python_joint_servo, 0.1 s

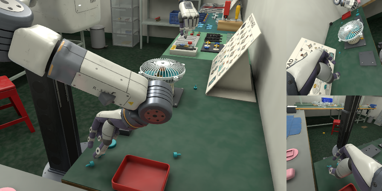R joints 73 58 -104 80 109 -103 -107, 363 -424 55, -36 -38 -85, -74 67 1, 14, tips 15 26 124, 16 67 125, 6 44 74, -10 40 66, -21 39 60. L joints 45 72 -46 117 93 -62 -23, 460 258 192, -1 0 -100, -50 87 0, 18, tips 15 -24 124, 15 -70 125, 6 -44 74, -10 -40 66, -21 -39 60. Torso joints 729. Base. Camera 628 -820 459, -28 83 -48, 95 32 0
right.servo_j([1.279, 1.020, -1.812, 1.400, 1.899, -1.795, -1.864])
right.gripper.move(0.014)
right.move_thumb(0.015, 0.026, 0.124)
right.move_index(0.016, 0.067, 0.125)
right.move_middle(0.006, 0.044, 0.074)
right.move_ring(-0.010, 0.040, 0.066)
right.move_little(-0.021, 0.039, 0.060)
left.servo_j([0.784, 1.255, -0.795, 2.046, 1.627, -1.086, -0.408])
left.gripper.move(0.018)
left.move_thumb(0.015, -0.024, 0.124)
left.move_index(0.015, -0.070, 0.125)
left.move_middle(0.006, -0.044, 0.074)
left.move_ring(-0.010, -0.040, 0.066)
left.move_little(-0.021, -0.039, 0.060)
torso.move(0.729)
base.move(0.000, 0.000, 0.000)

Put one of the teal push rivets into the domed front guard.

right.servo_j([1.275, 1.010, -1.825, 1.400, 1.865, -1.807, -1.879])
right.move_index(0.015, 0.067, 0.125)
right.move_middle(0.005, 0.043, 0.074)
right.move_ring(-0.010, 0.041, 0.066)
left.servo_j([0.783, 1.255, -0.795, 2.045, 1.628, -1.086, -0.409])
left.move_thumb(0.015, -0.023, 0.124)
left.move_index(0.015, -0.069, 0.125)
left.move_little(-0.022, -0.039, 0.059)
